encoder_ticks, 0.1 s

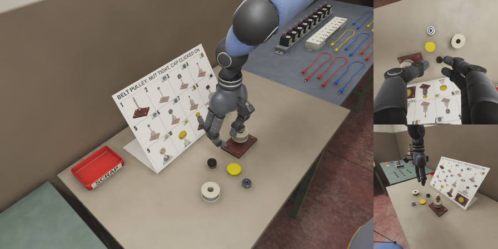R joints 136 33 -115 129 -67 30 114, 568 -111 172, 1 1 -100, 35 94 1, 30, tips 0 -26 176, 15 27 178, -15 25 178. Torso joints 540. Base. Camera 277 385 743, 49 -55 -67, -78 -62 -7
3598,2425,743,3511,1280,2391,3345,30,0,-26,176,15,27,178,-15,25,178,540,0,0,2048

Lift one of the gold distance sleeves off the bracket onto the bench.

3624,2478,710,3507,1248,2401,3271,24,0,-24,176,15,24,177,-15,23,177,540,0,0,2048
